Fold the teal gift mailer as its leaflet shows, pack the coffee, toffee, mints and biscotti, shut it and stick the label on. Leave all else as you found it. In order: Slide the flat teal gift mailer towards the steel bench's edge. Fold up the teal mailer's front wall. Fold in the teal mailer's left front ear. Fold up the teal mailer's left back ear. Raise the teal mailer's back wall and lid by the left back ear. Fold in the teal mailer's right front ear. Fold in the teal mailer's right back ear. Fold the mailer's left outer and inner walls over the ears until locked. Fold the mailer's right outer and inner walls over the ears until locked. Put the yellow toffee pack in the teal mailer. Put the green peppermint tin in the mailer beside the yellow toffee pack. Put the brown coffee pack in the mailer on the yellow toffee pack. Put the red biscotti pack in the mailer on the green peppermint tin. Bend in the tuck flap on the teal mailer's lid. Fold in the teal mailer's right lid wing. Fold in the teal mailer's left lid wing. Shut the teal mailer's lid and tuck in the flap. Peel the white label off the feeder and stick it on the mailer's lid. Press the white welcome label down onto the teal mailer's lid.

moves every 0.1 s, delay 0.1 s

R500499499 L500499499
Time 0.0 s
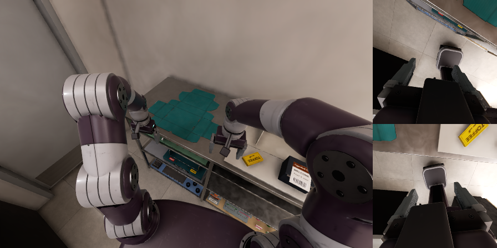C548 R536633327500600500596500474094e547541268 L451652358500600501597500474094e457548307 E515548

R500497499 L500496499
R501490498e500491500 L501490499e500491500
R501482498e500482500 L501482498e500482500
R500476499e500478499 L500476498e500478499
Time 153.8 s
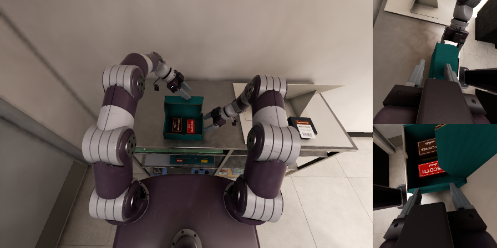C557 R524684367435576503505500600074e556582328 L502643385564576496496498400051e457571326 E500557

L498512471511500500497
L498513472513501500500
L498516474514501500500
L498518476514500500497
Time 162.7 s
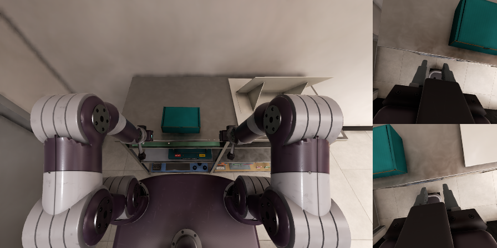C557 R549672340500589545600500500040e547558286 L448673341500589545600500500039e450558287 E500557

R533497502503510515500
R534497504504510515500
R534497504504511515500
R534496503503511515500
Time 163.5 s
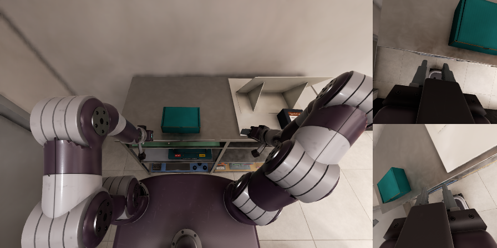C557 R577669343478579557586544473037e578557297 L448672341500589545600500499039e449558286 E500557

R534496503503511515500
R535495503503511514497
R534495503504510514500
R534495503504511515500
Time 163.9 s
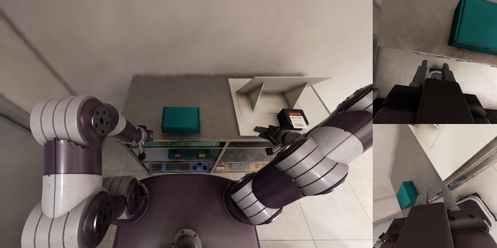C557 R593668345470570565568563463035e591563294 L448672341500589545600500499039e449558286 E500557

R534495504503511515500
R534495504503511514500
R535495504504511514500
R535494504504511514500
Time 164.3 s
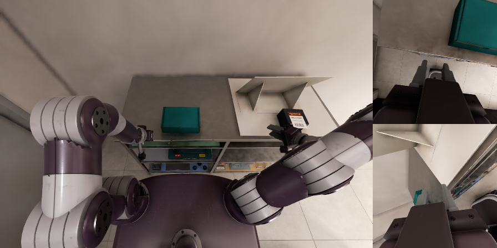C557 R609666347466559573545579457034e602570291 L448672341500589545600500499039e449558286 E500557

R535495503503511515500
R535495503504511515497
R535495504504511514500
R535494504504511514500
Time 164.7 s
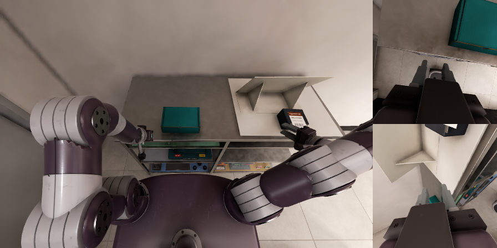C557 R625664348466547582518588457032e610579287 L448672341500589545600500499039e449558286 E500557

R536494504504511515500
R536495504503511514500
R537495504503511514500
R536494504504511515500
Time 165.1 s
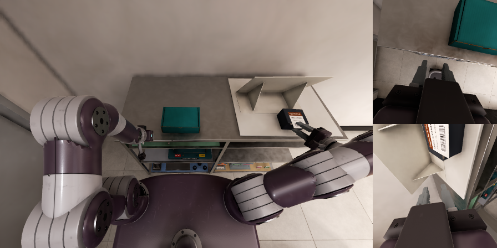C557 R641662350471536589491591460031e616589285 L448672341500589545600500499039e449558286 E500557

R536495503504512515500
R535495503504511514500
R522496502503507508500
R508498501
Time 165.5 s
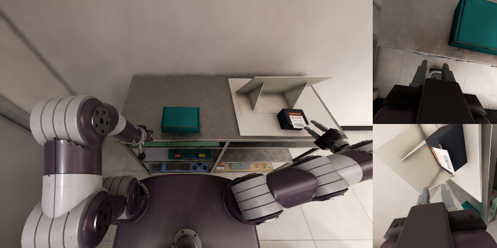C557 R657660351478525594465588468031e620601283 L448672341500589545600500499039e449558286 E500557

R500498501500502500500
hold
hold
R501507500502498492500
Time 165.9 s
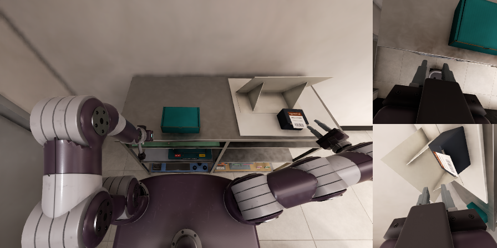C557 R659660352480524595461587470031e621601283 L448672341500589545600500500039e449558286 E500557

R503515500503497485500
R504517500503496484500
R504517499504496484496
R503521499504497484500
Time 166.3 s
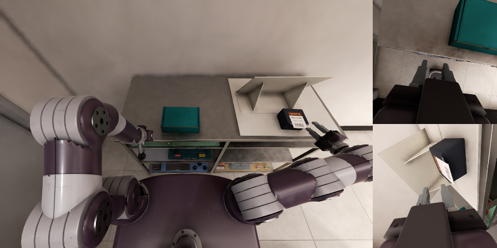C557 R661666352480524595478594472031e621608283 L448672341500589545600500499039e449558286 E500557

R501525502503497486500
R498522512501498492500
R495517520500500497500
R496508515
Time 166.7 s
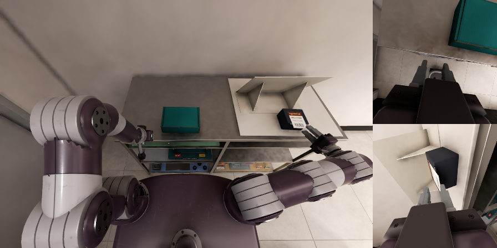C557 R661676354480524595498597476027e621620284 L448672341500589546600500500039e449558286 E500557

hold
hold
hold
R499499499
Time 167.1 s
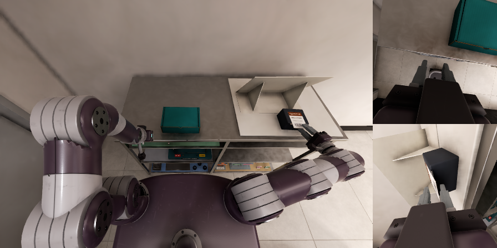C557 R661678358480524595498597475027e621622286 L448672341500589545600500500039e449558286 E500557

R498499500500500500473
hold
hold
hold
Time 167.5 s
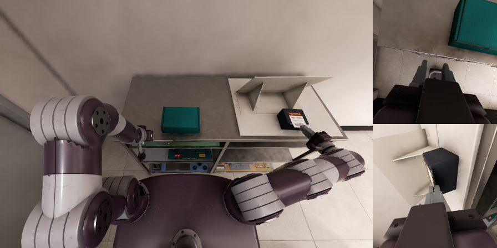C557 R661678358480524595499597476000e621622286 L448672341500589545600500500039e449558286 E500557

hold
hold
R499493503
R500485508
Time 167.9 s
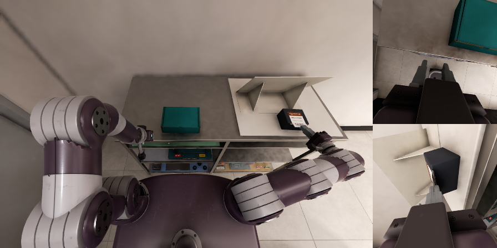C557 R661677358481523595499597476000e621622286 L448672341500589545600500499039e449558286 E500557

R500480513
R499481513
R500480511
R500477510
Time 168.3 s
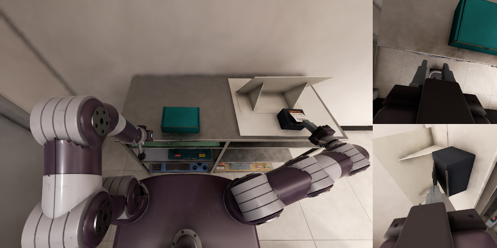C557 R661670363481524595498597475000e620616289 L448672341500589545600500500039e449558286 E500557

R498466510
R494457508501499500500
R477466501501496500500
R459481495501492500500
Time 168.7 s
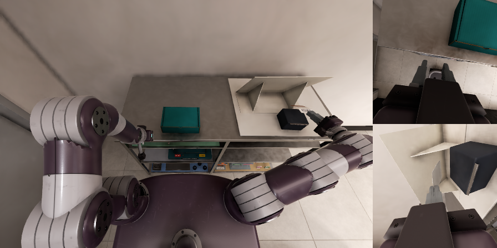C557 R659655367480523595499597476000e618605291 L448672341500589545600500500039e449558286 E500557

R449491491502490500500
R447497489502490501500
R447500488502490501500
R447501488502489501500
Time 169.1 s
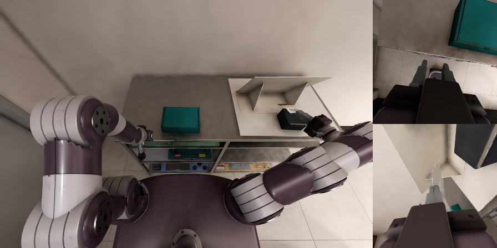C557 R638652364468521592501598478000e614591292 L448672341500589545600500500039e449558286 E500557

R446500488502489501500
R446500488501489500500
R446500488501489500500
R446500488502489501500
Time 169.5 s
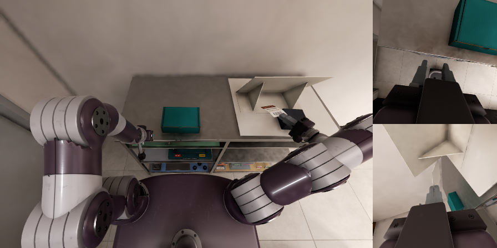C557 R615653359454519587504598480000e610584293 L448672341500589545600500500039e449558286 E500557

R447500488502489501500
R447501487502489501500
R447501487502489501500
R446500488502489500500
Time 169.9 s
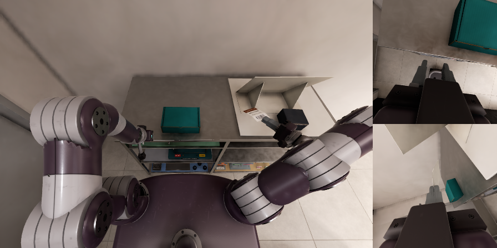C557 R592653354441516579505599484000e606580296 L448672341500589545600500500039e449558286 E500557

R447500487502490500500
R446501487502490501500
R447501487501489501500
R448501487501489500500
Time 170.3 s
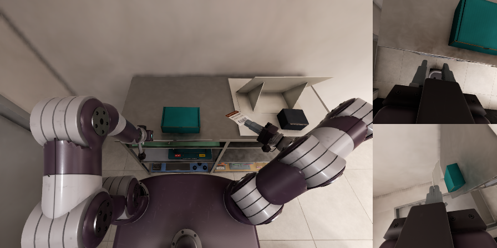C557 R569654350430514571507599487000e600579300 L448672341500589545600500500039e449558286 E500557

R447501486502489500500
R448500486502490501500
R447500487502490501500
R447501487502490501500
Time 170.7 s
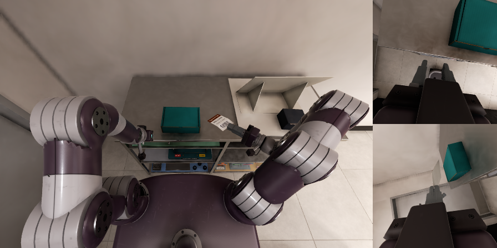C557 R546654344421512560508599491000e593579307 L448672341500589545600500500039e449558286 E500557

R448501486502490501500
R448501486502490500500
R449501487501490500500
R453501487501490500500
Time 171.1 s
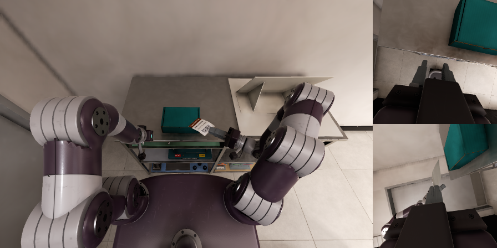C557 R523655339413510547508599494000e581581317 L448672341500589545600500500039e449558286 E500557

R471500491501494500500
R490500496
hold
hold
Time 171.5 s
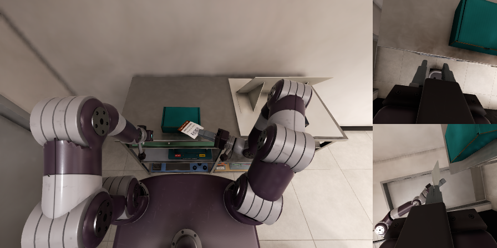C557 R513655337409510541509600496000e571582323 L448672341500589545600500500039e450558286 E500557

hold
hold
R493502511499507500500 L510496517499502495493
R488505522497515499500 L522492535497504490486
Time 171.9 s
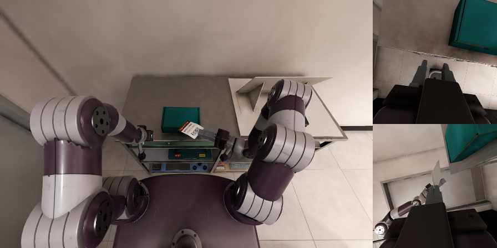C557 R513655338410510543509600496000e571582323 L449672342501589545600499499037e449558286 E500557

R487506526496518499500 L527493542496505488500
R488506527496519499500 L527494542497505487493
R488507525497519498500 L528492541498506487500
R489506522497519498500 L527491539498506487493e500508526
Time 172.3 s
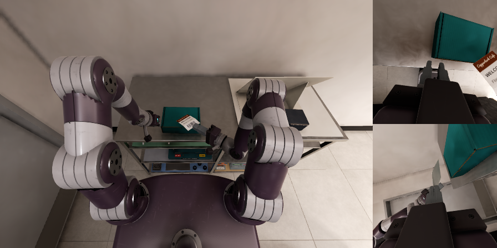C557 R507658349424514564507599488000e556584326 L461669359520590539598481493018e449554306 E500557

R489505522497519498500 L527490538497505487500
R489505523497519498500 L527489539497505487496
R489505523497519499500 L527490540497505487500
R489505524497519499500 L528492540497505487495
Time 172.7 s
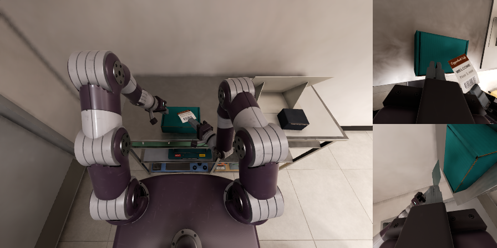C557 R502660360445519581505598481000e535583327 L473665377540586532592463486004e450557318 E500557

R490505523497519498500 L533498532497506486500
R490507522497519498500 L540505525497506485500
R492517515497516499500 L543512515497506485500
R495529508498512500500 L542519507498505486500
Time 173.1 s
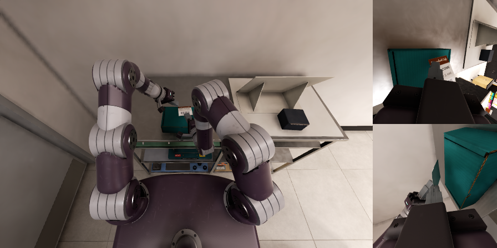C557 R498664370468523592501597476000e515582321 L489666390559578523581444482000e452569328 E500557

R498533498499507500500 L528526503499503491500
R499531489 L510530500
R500518490 L502523498
R500505495 L500514499
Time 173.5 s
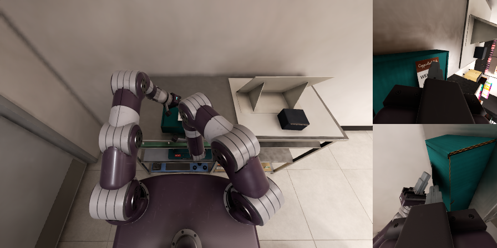C557 R496677368476525594499597474000e505594320 L498678391567572518574436480000e455582335 E500557

L501509499
L501505499
L501505499
hold
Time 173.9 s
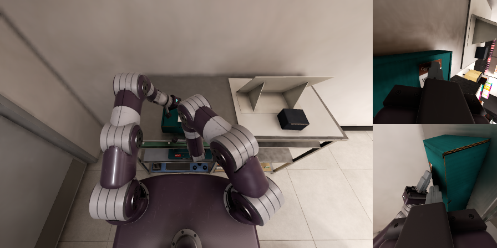C557 R496678369476525594499597474000e505596321 L498680392568571519573435480000e455586337 E500557

hold
R501497499500500500513
R501495499
hold
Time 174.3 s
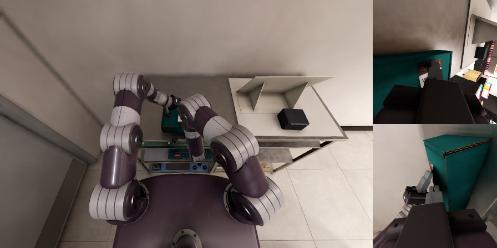C557 R496677369476525594499597474013e505596321 L498680392568571519573435480000e455586337 E500557

R501498496
R501497485
R502495477499499499507 L501503499
R513490482498496493500 L501498498
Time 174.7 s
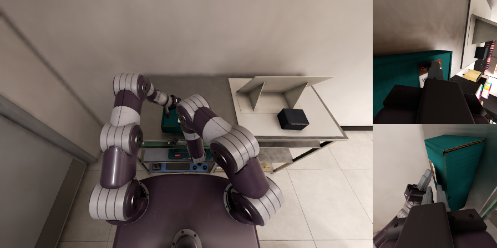C557 R497676365476525594499597474020e504595320 L498680392568571519573435480000e455586337 E500557

R525485493496493488508 L501492495
R532483498495491486500 L501492485
R533482497495490485508 L501495476
R532482496495490485500 L501501481
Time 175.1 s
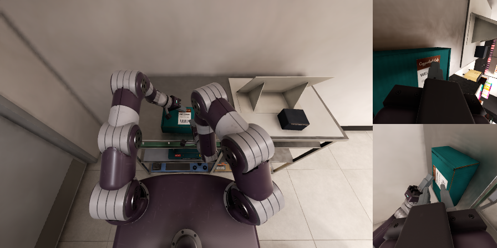C557 R507670360472536589520593469036e515585321 L497678387567571519574436480000e455582335 E500557

R533484496495490485510 L500507492
R534490497495490485500 L500508499
R536495497495490485511e548474486 L500507500
R539500496495491485500
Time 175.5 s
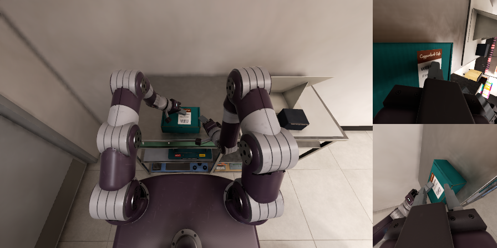C557 R522665360469549581545583467057e537569321 L497680384568571519574435480000e455582335 E500557

R541505495494491485511 L500503499
R541508495494491485500 L500497498
R542509495495491485512 L500492495
R542509494495491485500 L500491485
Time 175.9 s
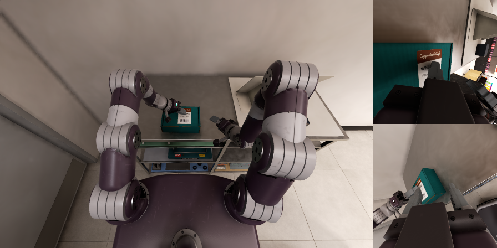C557 R540667357470563572567567469080e555562315 L497679384567571519574435480000e455581334 E500557

R539508493495491486500 L500495476
R524504495497495491500 L500502482
L499508493
L499510499
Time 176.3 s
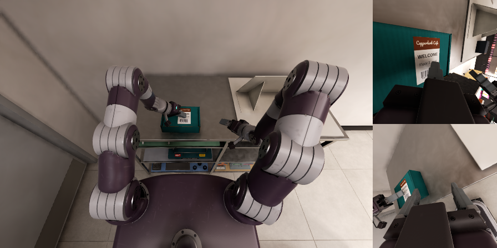C557 R553669355474571566580554474080e566560311 L497678377567571519574436480000e455576333 E500557

L499507500
L499504500
R500500500500500500500 L499503500
L499497499
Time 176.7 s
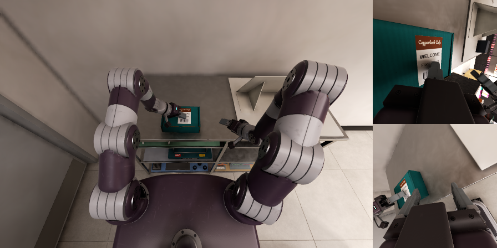C557 R553669356475571566580553473080e565560311 L497680378568571519573435480000e455579334 E500557

L499490496
L499490485
L499495475
L500503481
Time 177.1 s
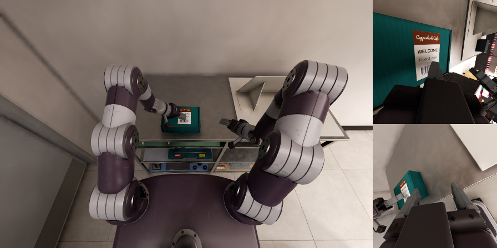C557 R553670355475571565580553473080e566560310 L497677373567571519574436480000e455575331 E500557

L500508493
L499509499
L499507500
L499504500
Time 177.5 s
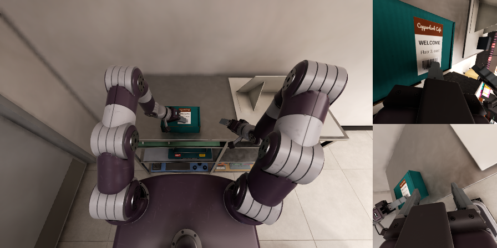C557 R553670356475571565580553473080e566560311 L497680370568571519574435480000e455576331 E500557

hold
hold
hold
hold
L495483499500500501513
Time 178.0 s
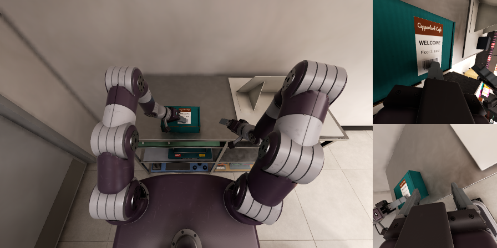C557 R553670356474571566580553473080e566560311 L497680370568571519573435480000e455576332 E500557

L488465497500500501530
L475465492
L461475487500500500517
L454481486
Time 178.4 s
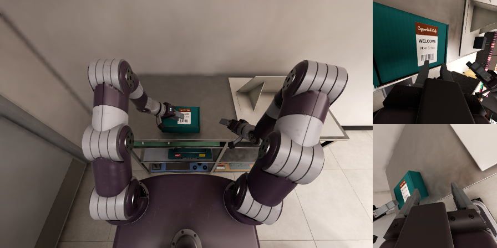C557 R553670355474571565580553473080e565560311 L489669368567572519574436480044e451567326 E500557

R499499499 L453483487500501500516
L454483488
L454483487500500500517
L454483486
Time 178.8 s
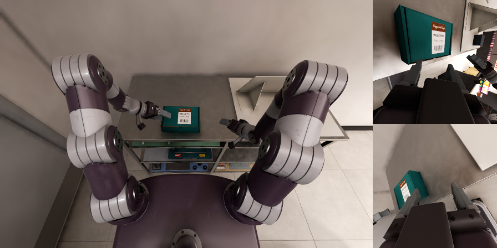C557 R553670356474571565580553473080e566560311 L469661363568571519574436479077e438561319 E500557

L456484487
L473490491
hold
hold
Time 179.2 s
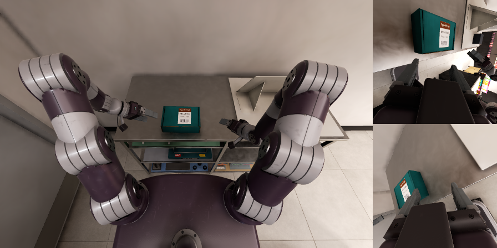C557 R554669356475571566580553473080e566560311 L455656359568571519574435480080e430557313 E500557

hold
hold
L499499498
hold
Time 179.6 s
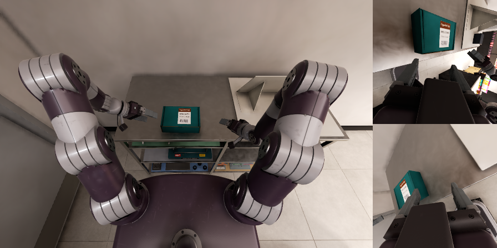C557 R553670356475571565580553473080e566560311 L454656359567571519574436480080e429557313 E500557

hold
hold
hold
hold
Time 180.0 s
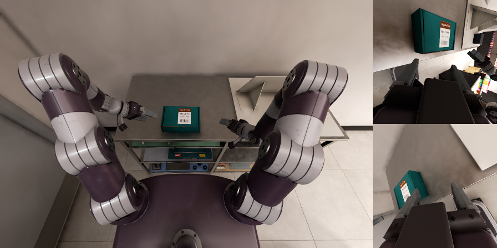C557 R553670356475571565580553473080e566560311 L454656359567571519574436480080e429557313 E500557

hold
hold
hold
hold
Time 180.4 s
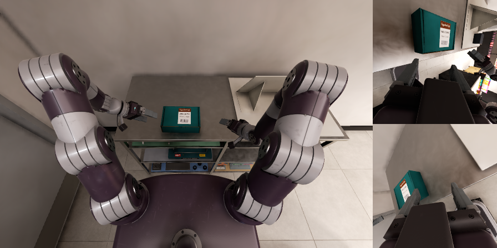C557 R553669356475571565580553473080e566560311 L454656359567571519574436480080e429557313 E500557

done
